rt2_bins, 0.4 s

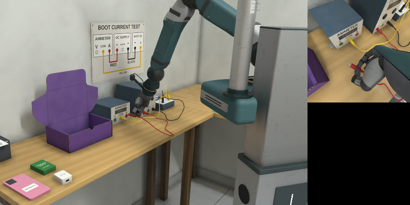R 477 355 73, -21 57 -79, 78 -39 -49, 1, tips 18 34 106, 19 57 108, 7 44 66. Base. Camera -822 677 544, 91 -29 -28, -30 -95 3

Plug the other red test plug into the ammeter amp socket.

0 176 114 111 126 148 75 255 128 128 128 128 128 128 128 128 128 128 128 128
